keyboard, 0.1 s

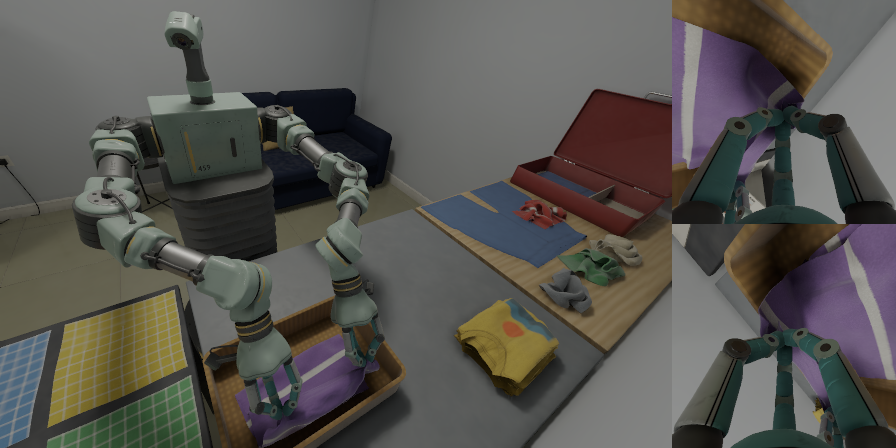R -54 573 194, 30 83 -48, 52 28 81, 0, tips 0 -6 146, 6 2 147, -10 7 147. L 106 573 293, 29 83 -48, 96 -28 10, 0, tips 0 7 146, 4 -6 146, -6 -5 145. Base. Camera 1492, 5 61 79, 100 -8 0

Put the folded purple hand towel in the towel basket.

R> z43 L> z39
